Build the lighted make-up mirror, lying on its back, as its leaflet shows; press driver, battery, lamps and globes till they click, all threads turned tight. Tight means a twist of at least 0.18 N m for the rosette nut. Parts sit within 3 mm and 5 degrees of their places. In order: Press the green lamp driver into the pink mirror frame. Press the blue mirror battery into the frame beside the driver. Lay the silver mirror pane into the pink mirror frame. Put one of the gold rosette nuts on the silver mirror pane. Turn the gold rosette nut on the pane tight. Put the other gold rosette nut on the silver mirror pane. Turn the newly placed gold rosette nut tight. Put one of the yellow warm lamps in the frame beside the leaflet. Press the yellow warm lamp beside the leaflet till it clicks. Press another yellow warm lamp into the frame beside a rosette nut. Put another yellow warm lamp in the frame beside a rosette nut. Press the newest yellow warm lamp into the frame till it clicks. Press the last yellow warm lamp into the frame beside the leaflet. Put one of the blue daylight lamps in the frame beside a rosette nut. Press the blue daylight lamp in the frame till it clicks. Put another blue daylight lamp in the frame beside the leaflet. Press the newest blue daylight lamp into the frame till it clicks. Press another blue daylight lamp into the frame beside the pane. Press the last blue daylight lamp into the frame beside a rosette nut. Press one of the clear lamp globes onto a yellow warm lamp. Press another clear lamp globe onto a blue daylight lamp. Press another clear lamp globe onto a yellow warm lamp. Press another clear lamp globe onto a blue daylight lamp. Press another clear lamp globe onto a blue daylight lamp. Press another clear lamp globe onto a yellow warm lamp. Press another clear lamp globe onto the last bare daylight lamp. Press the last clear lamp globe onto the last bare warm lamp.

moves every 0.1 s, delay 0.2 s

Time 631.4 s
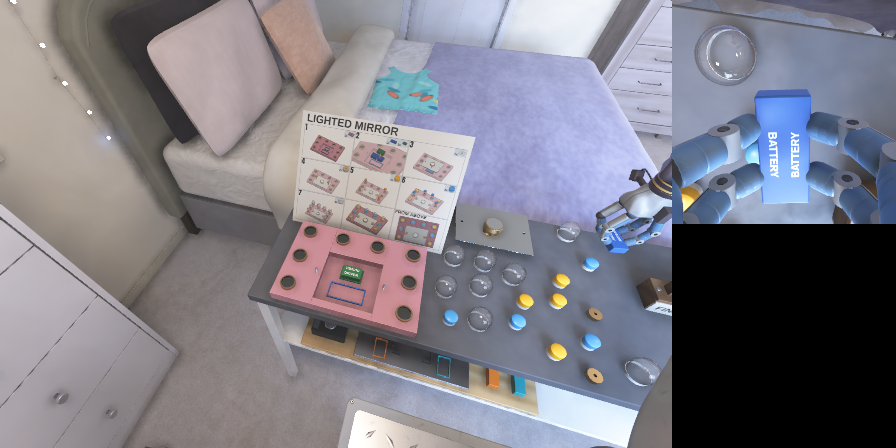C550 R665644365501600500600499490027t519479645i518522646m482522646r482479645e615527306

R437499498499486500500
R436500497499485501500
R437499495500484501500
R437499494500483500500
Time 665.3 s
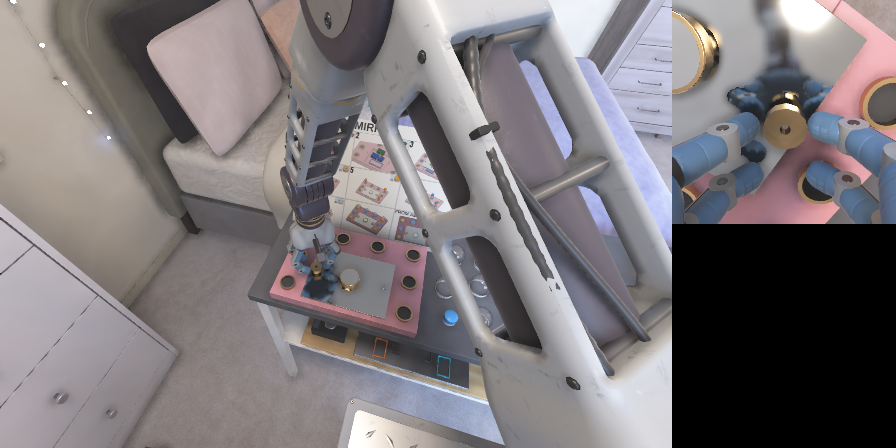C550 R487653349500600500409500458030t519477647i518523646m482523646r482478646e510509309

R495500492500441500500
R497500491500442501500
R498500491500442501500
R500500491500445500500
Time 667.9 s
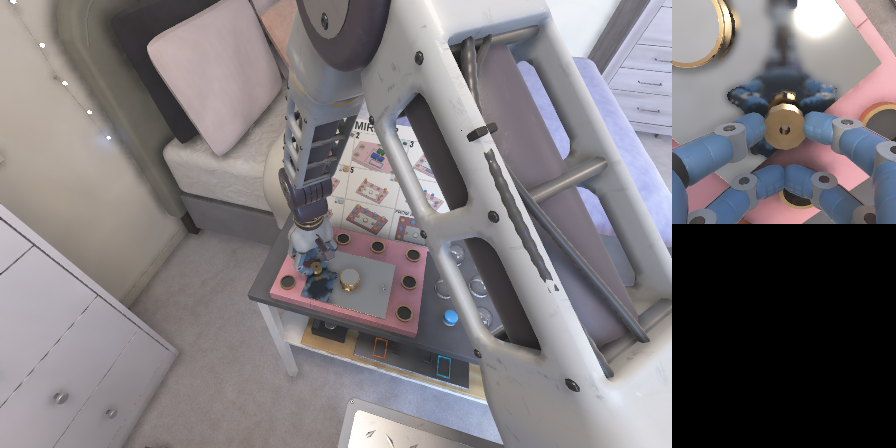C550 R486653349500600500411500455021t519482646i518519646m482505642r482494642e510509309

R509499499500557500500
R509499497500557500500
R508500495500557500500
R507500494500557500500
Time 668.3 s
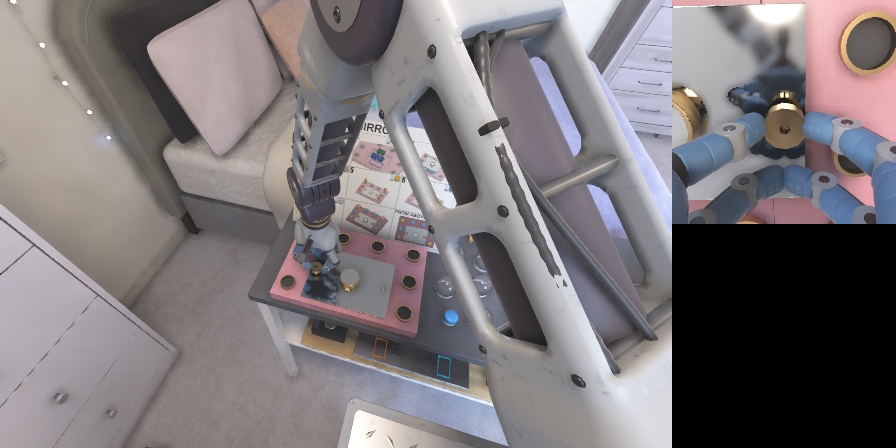C550 R490653349500600500404500527021t519482646i518519646m482505642r482494642e512508310

R505500493499557500500
R504500491499558500500
R502500491500558500500
R500500491500557500500
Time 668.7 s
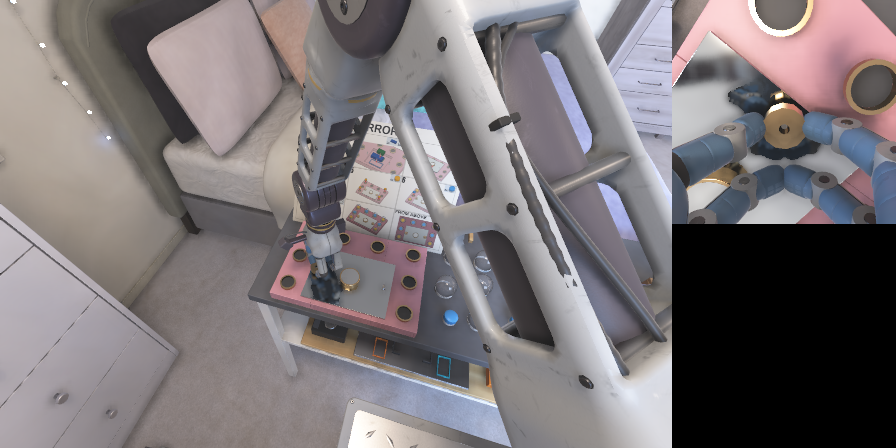C550 R493653346500600500467500594021t519482646i518519646m482505642r482494642e513507309

R498500491500557500500
R496500492500557500500
R495500493500557500500
R494500494500557500500
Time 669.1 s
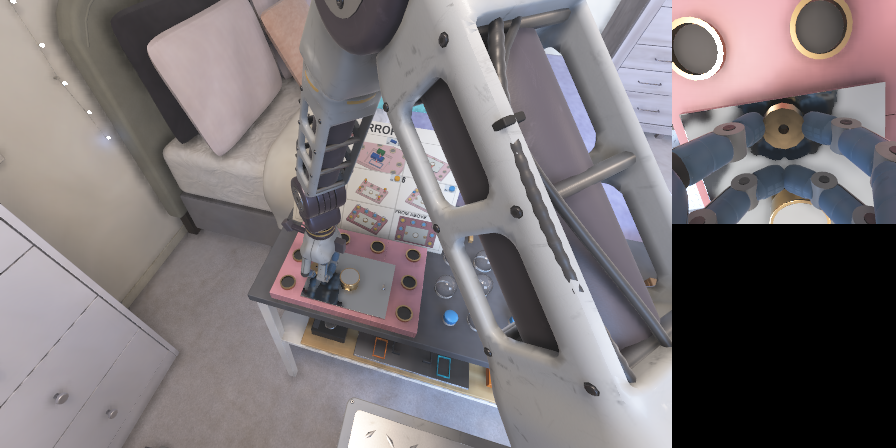C550 R492653343500600500549500587021t519482646i518519646m482505642r482494642e512506308

R492500496500558500500
R491500497500558500500
R491500499500557500500
R492500501500557500500
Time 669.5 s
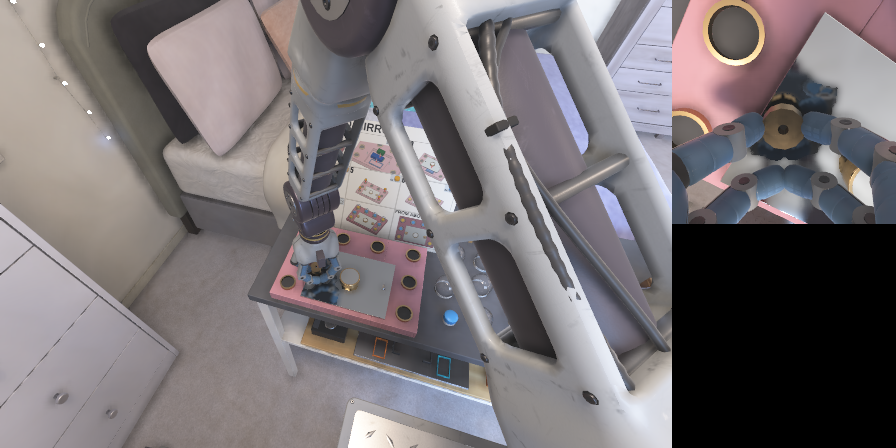C550 R489653340500600500598500520021t519481646i518518646m482505642r482494642e510506307

R492500503500557500500
R493500505500554500500
R496500503500534500500t499514495i500480492m500492497r500507497
R499500501500512500500t499516494i500478491m500490496r500510496
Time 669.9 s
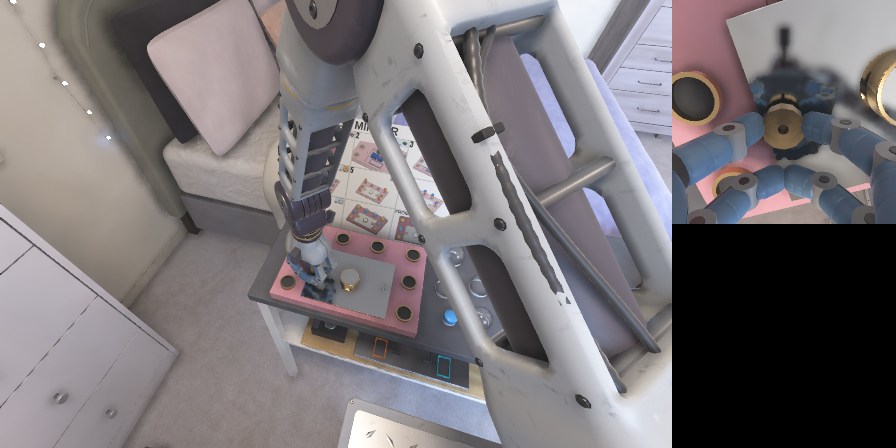C550 R486653341500600500580500440021t519481646i518518646m482505642r482494642e508506306

R500500500500502500500t500517493i500477490m500488495r500511495
Rt500512496i500483494m500495498r500504498
Rt500507498i500490497m500499500r500501500
R500500500500497500500t500502499i500496499
R501500499500492500500t499500500i500500499m500500499r500501500
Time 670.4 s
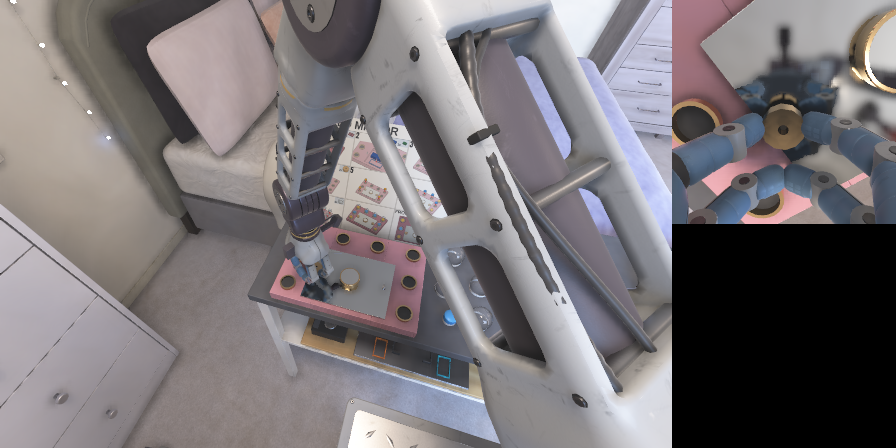C550 R485653342500600500566500425021t518481647i518518646m482505643r482494643e508507306

R501500498500485500500i500500499r500500499
R503500497500476500500t500499500i500501500m500501500
R505500497500462500500m500501500r500499500
R507500497500449500500t500497499i500503500m500503500r500497500
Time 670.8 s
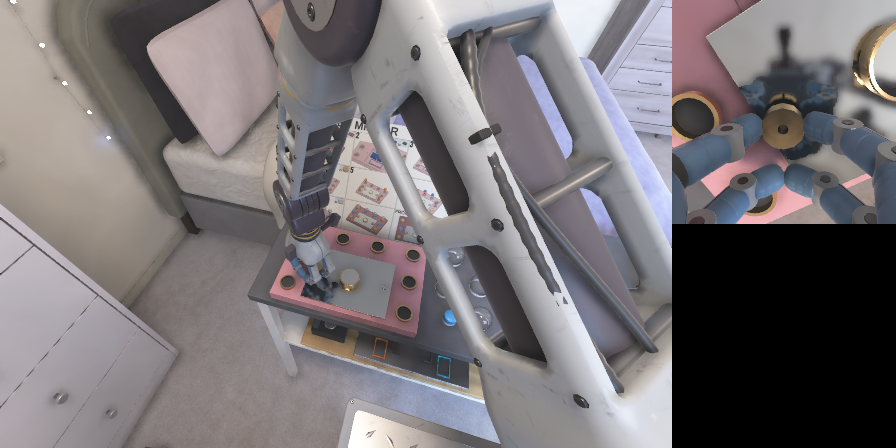C550 R485653342500600500575500434024t518480647i518520646m482507643r482493643e508507306

R508500498500443500500t500495499i500503500m500504500r500496500
R509500500500441500500i500503500
R510500501500441500500t500499501i500501500m500507502r500493502
R509500503500441500500t500502501m500510503r500491503
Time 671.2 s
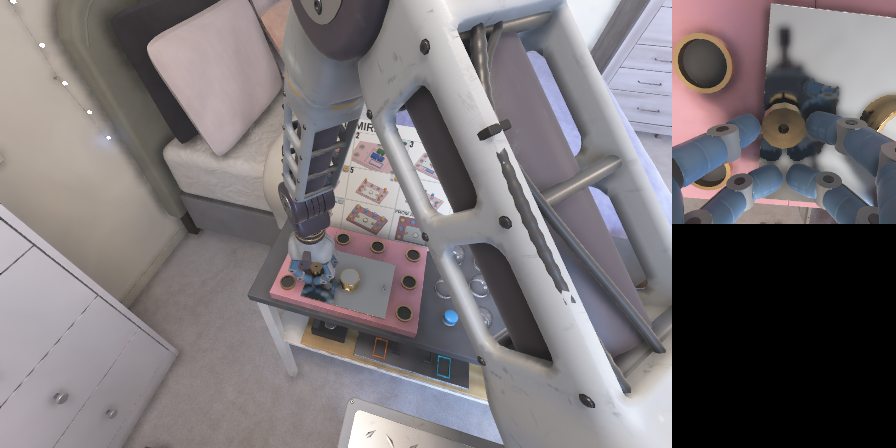C550 R488653340500600500599500486028t518478646i518522647m482509643r482491643e509506306

R507500506500441500500i500499500m500510503r500491503
R506500507500442500500r500493502
R505500508500442500500m500504501
R503500509500441500500
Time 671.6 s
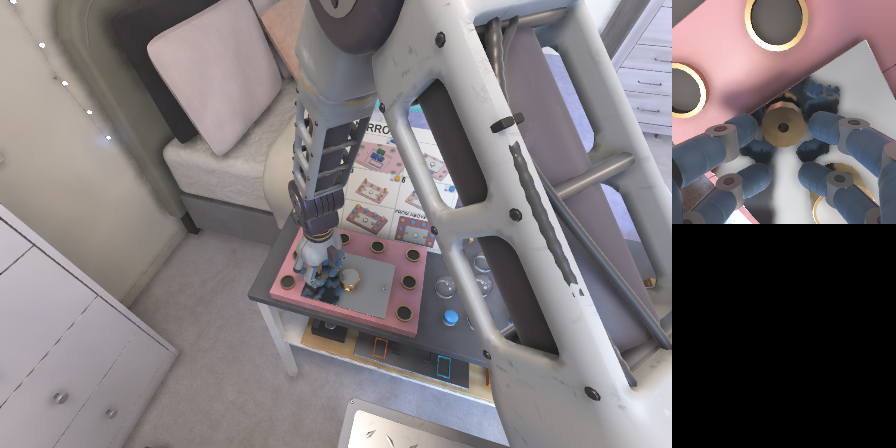C550 R492653342500600500566500575031t518476647i518524647m482519646r482482645e512506307

R501500509500441500500
R499500509500441500500m500501500r500499500
R497500508500441500500
R495500507500441500500
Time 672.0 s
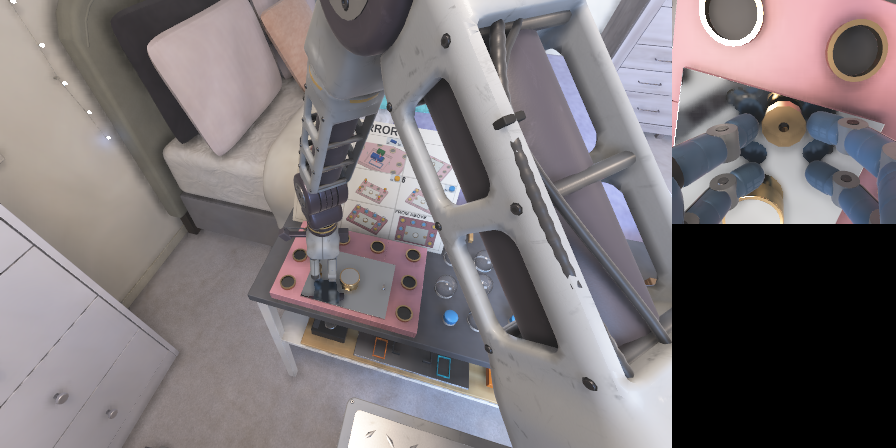C550 R493653345500600500496500600030t518477647i518523647m482522647r482478646e513506309

R493500506500441500500
R492500505501441500500
R491499503501442500500
R491500501500442500500
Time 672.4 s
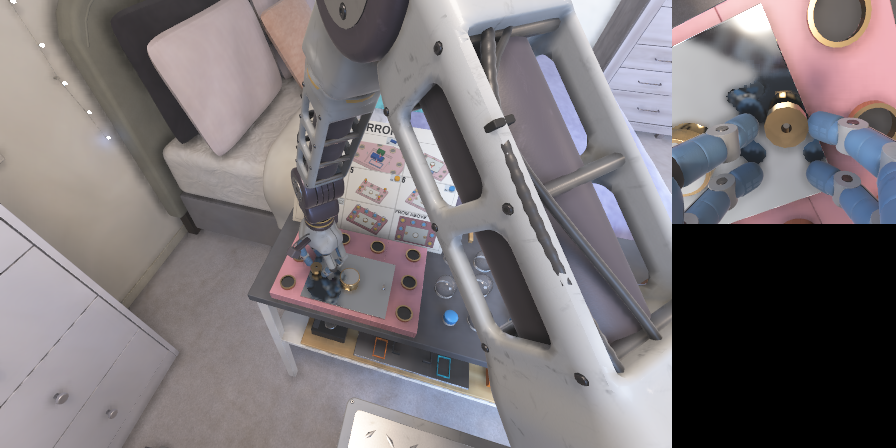C550 R491653348500600499415500552030t518477647i518523647m482523647r482477646e512508310

R491500499500441500500
R491500497500441500500
R492500496500441500500
R493500494500441500500
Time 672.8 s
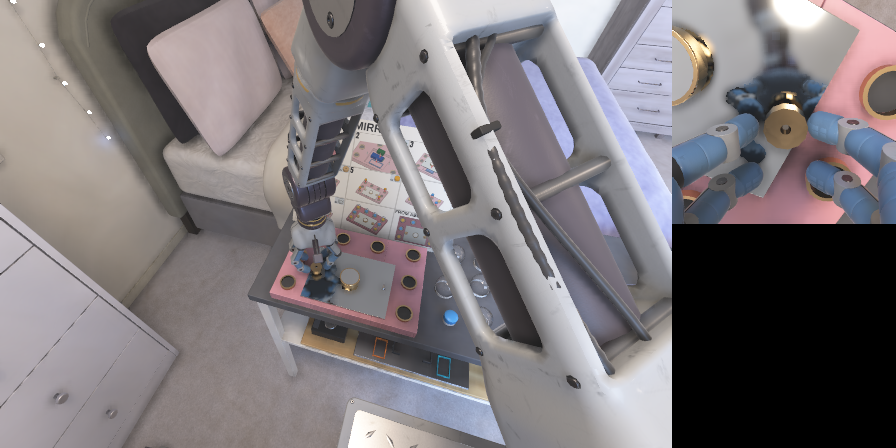C550 R487653349500600500405500468030t518477647i518523647m482523647r482477646e510509309

R495500492500442500500
R497500492501442500500
R499500491500441500500
R500500491500445500500
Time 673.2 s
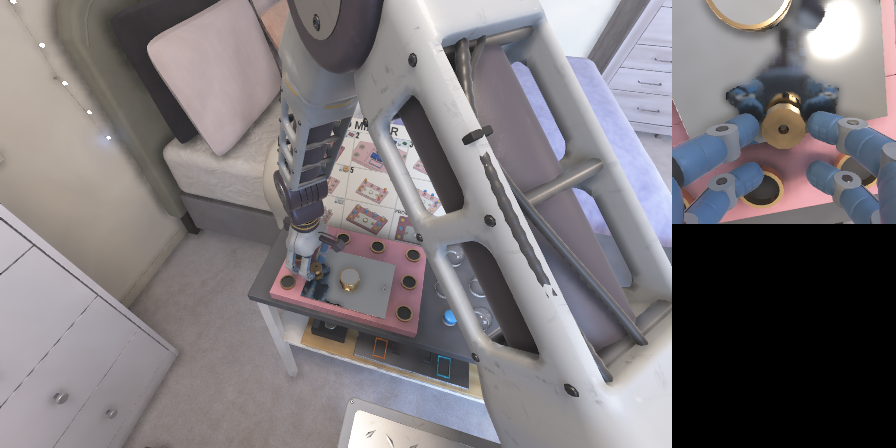C550 R484653347500600500464500407030t518477647i518523647m482523647r482477646e508509308

R500500495500466500500
R500500498500488500500
R500500500500498500500
hold
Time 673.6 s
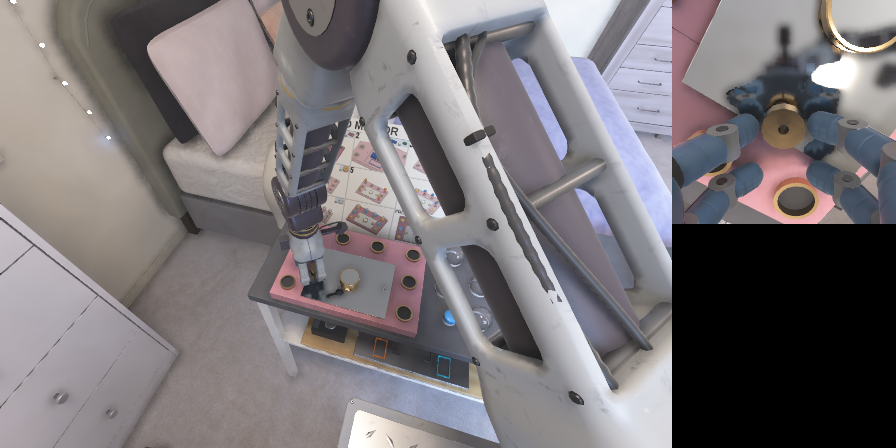C550 R484653343500600500535500406030t518477647i518523647m482523647r482477646e508508307

R500500500500501500500t500503500i500498500m500498500r500501500
R500500500500504500500t500506500i500495500m500495500r500505500
R500500501500507500500t500506500i500495500
R500500501500508500500t500501499i500495500m500495500r500505500
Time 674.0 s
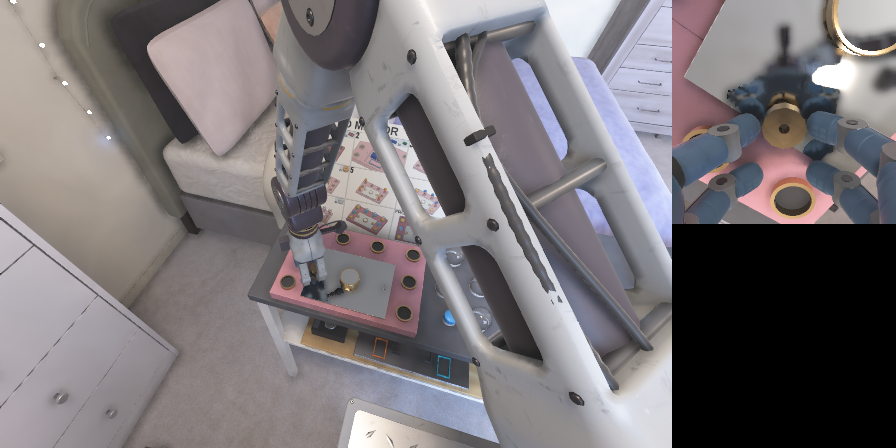C550 R484653343500600500536500407029t518477647i518523647m482523647r482477646e508507307

R500500501500508500500i500500499m500495500r500505500
R500500501500508500500m500495500r500505500
R500500502500509500500t500509498i500491497m500493497r500507497
R500500503500516500500t500515495i500481493m500486493r500514493
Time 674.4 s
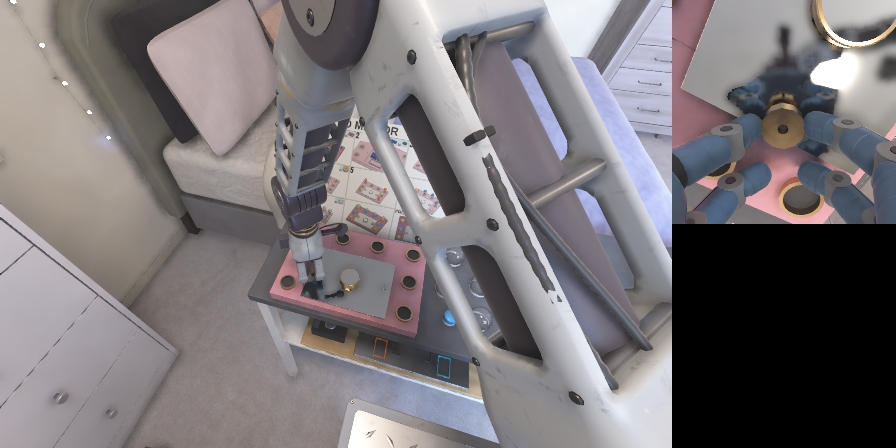C550 R484653344500600500525500403025t518480647i518520647m482516647r482484647e508508307

R500500504500525500500t500518493i500475490m500481490r500519490
R500500506500538500500m500486493r500514493
R502500508500550500500t501517493
R504500508500556500500
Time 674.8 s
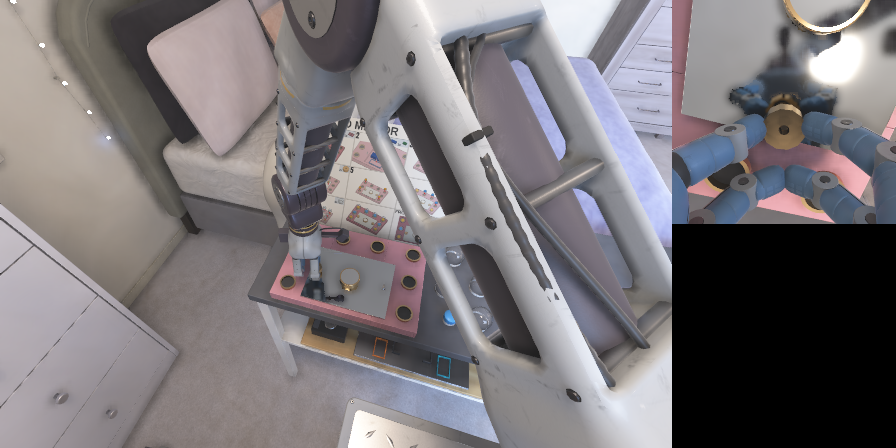C550 R484653345500600500495500400020t518482646i518518646m482506642r482494642e508508307

R505500507500557500500
R507500506500557500500
R508500504500558500500
R509500503500558500500
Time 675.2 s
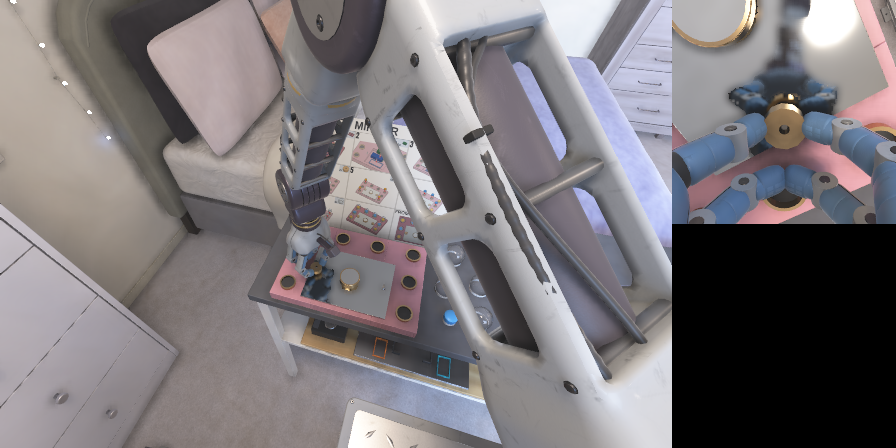C550 R485653348500600500430500428020t518483646i518519646m482506642r482494642e509509309

R509500501500557500500
R509500499500557500500
R509500497500557500500
R508500495500557500500
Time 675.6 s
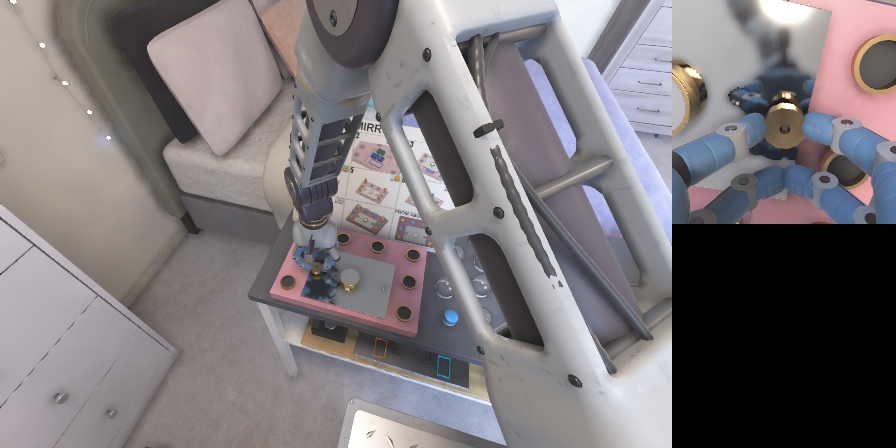C550 R489653349500600500401500516020t519483646i518519646m482506642r482494642e511509310

R507500494500557500500
R505500493500557500500
R504500492500557500500
R502500491500557500500
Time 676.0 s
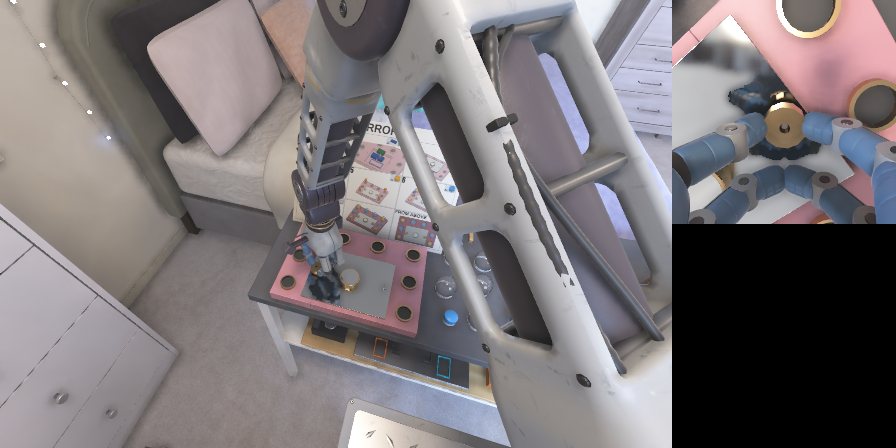C550 R492653347500600500447500585020t519483646i518519646m482506642r482494642e513507310

R500500491500557500500
R498500491500557500500
R496500492500557500500
R495500493500557500500
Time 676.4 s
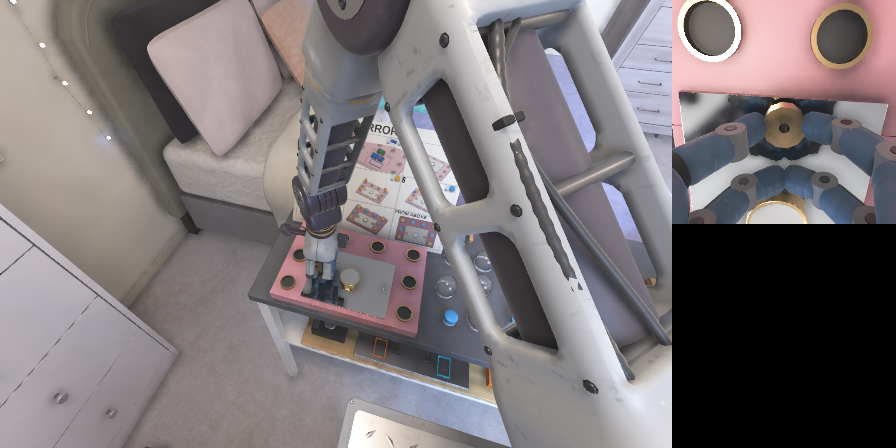C550 R493653343500600500529500596020t519483646i518519646m482506642r482494642e513506308

R493500494500558500500
R492500496500558500500
R492500498500557500500t499517493i501476490r500510496
R492500499500557500500i501476490
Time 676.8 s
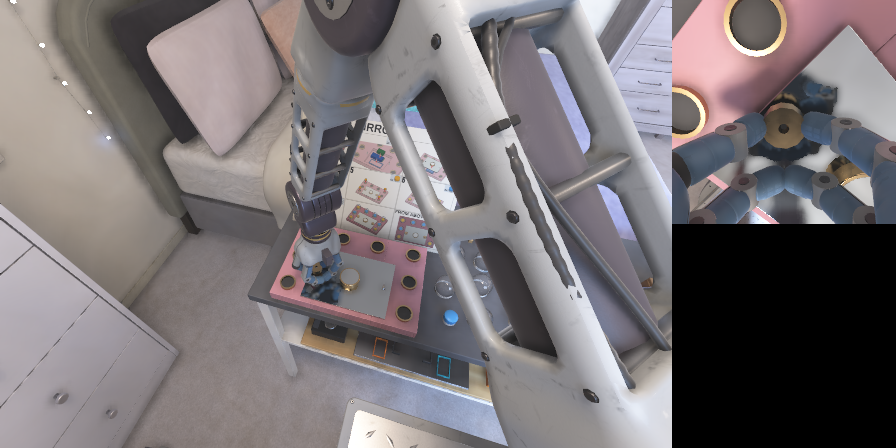C550 R490654341500600500591500541020t519482646i518518646m482506642r482494642e511506307

R492500501500557500500i501476490
R492500503500557500500i501476490
R493500504500554500500i501477490
R496500503500534500500i501476490
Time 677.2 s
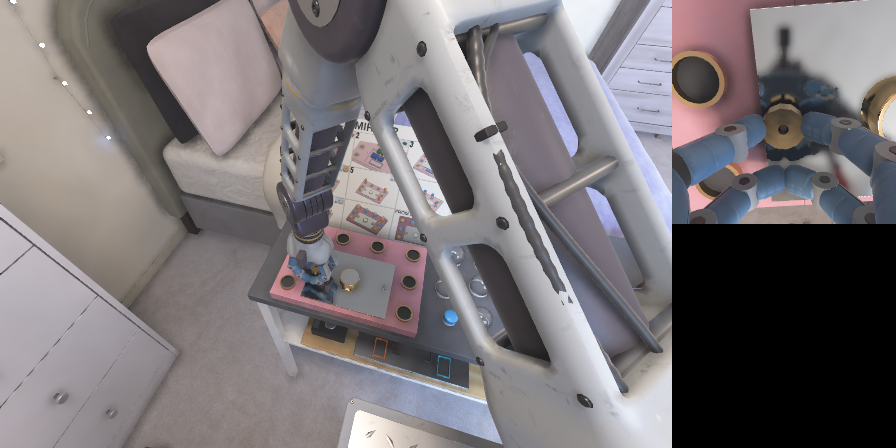C550 R486654341500600500591500459020t518482646i518518646m482506642r482494642e509506306

R499500501500512500500i501476490
R500500500500502500500i501476490
Ri501476490
Rt501513495i501482493m500492496r500508496
